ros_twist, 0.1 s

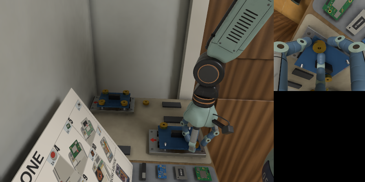R 286 -83 52, -1 0 -100, 99 10 -1, 34, tips 0 -26 146, 23 13 146, -18 15 145. Base. Camera 448 419 519, 4 -86 -50, -100 -5 2

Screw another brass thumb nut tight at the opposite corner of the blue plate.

twist: {linear: {x: 0.000, y: 0.000, z: 0.000}, angular: {x: 0.00, y: 0.00, z: 0.00}}
gripper: {position: 0.041}
thumb: {thumb_x: 0.000, thumb_y: 0.000, thumb_z: 0.000}
index: {index_x: 0.000, index_y: 0.000, index_z: 0.000}
middle: {middle_x: 0.000, middle_y: 0.000, middle_z: 0.000}
cmd_vel: {linear: {x: 0.000, y: 0.000}, angular: {z: 0.00}}
